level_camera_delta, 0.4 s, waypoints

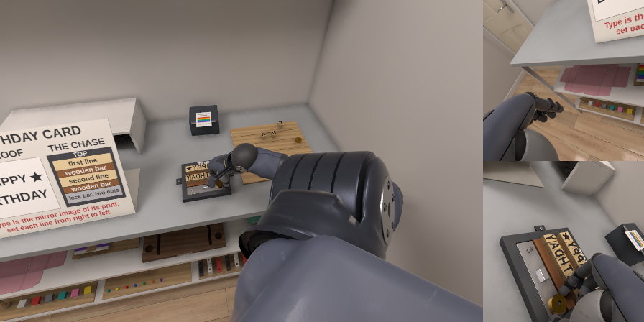R -72 620 454, 0 100 0, -70 0 71, 16, tips 14 26 124, 15 69 126, 7 44 63, -10 43 57, -22 42 52. L -599 556 2, 0 100 0, 87 0 -49, 96, tips 15 12 123, 21 -106 124, 4 -106 125, -13 -107 122, -28 -104 102. Base. Head -60 48. Camera 655, 0 75 67, 100 0 0

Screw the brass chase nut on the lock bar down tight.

R501500501499425501501t500500500m500499503r500500502l501499501 L500500501 B500500500 E500500
